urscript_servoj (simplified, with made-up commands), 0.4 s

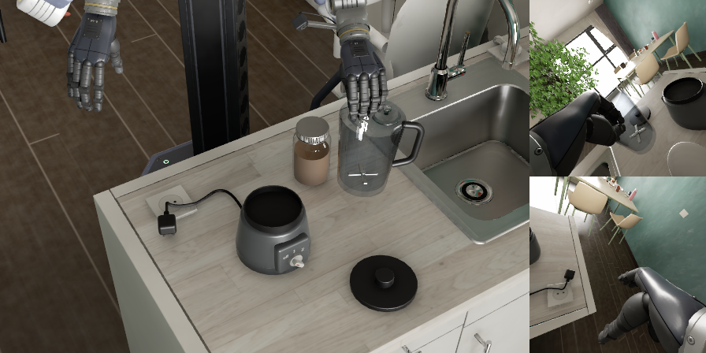R joints -4 70 -45 77 22 -103 47, 577 28 272, 0 0 -100, 100 0 0, 96, tips 15 -12 123, 21 106 124, 4 106 125, -13 107 122, -28 104 102. L joints 91 38 -58 110 32 -63 8, 477 491 219, 40 16 -90, -83 -34 -44, 0, tips 17 -41 123, 20 -55 125, 5 -50 125, -12 -53 121, -27 -63 109. Torso joints 622. Camera 1639 635 1196, -69 -19 -70, -26 97 -1
right: servoj([-0.0681, 1.2301, -0.7806, 1.3382, 0.3774, -1.7898, 0.8187])
right: rq_move(0)
right: set_thumb([0.015, -0.012, 0.123])
right: set_index([0.021, 0.106, 0.124])
right: set_middle([0.004, 0.106, 0.125])
right: set_ring([-0.013, 0.107, 0.122])
right: set_little([-0.028, 0.104, 0.102])
left: servoj([1.5945, 0.6668, -1.0074, 1.9274, 0.5575, -1.1028, 0.1349])
left: rq_move(255)
left: set_thumb([0.017, -0.041, 0.123])
left: set_index([0.020, -0.055, 0.125])
left: set_middle([0.005, -0.050, 0.125])
left: set_ring([-0.012, -0.053, 0.121])
left: set_little([-0.027, -0.063, 0.109])
set_torso([0.622])

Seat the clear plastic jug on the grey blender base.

right: servoj([-0.0669, 1.2298, -0.7802, 1.3394, 0.3777, -1.7901, 0.8181])
left: servoj([1.5501, 0.8433, -0.9338, 1.8279, 0.9687, -1.0723, -0.1100])
left: set_thumb([0.020, -0.081, 0.096])
left: set_index([0.019, -0.028, 0.110])
left: set_middle([0.006, -0.037, 0.117])
left: set_ring([-0.012, -0.051, 0.119])
left: set_little([-0.027, -0.061, 0.109])
